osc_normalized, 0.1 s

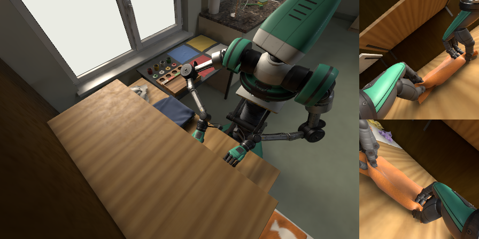R 529 -117 22, 31 9 -95, 92 23 32, 19, tips 15 26 125, 21 59 126, 4 61 125, -12 58 122, -27 90 109. L 497 49 41, 65 -15 -74, -72 16 -67, 2, tips 17 -36 124, 21 -53 126, 4 -51 126, -13 -47 122, -27 -49 110. Base. Camera 879 112 949, -41 -41 -81, -65 76 -6

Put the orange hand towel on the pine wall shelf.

[0.003, 0.005, 0.006, 0.007, -0.018, 0.000, 0.97, 0.000, 0.000, 0.000, 0.000, 0.000, 0.000, 0.000, -0.009, 0.000, 0.000, -0.015, 0.003, 0.000, 0.000, 0.000, 0.000, 0.000, 0.000, 0.000, 0.000, 0.000, 1.00, 0.000, 0.000, 0.000, 0.000, 0.000, 0.000, 0.000, 0.000, 0.000, 0.000, 0.000, 0.000, 0.000, 0.000, 0.000, 0.000, 0.000, 0.000]
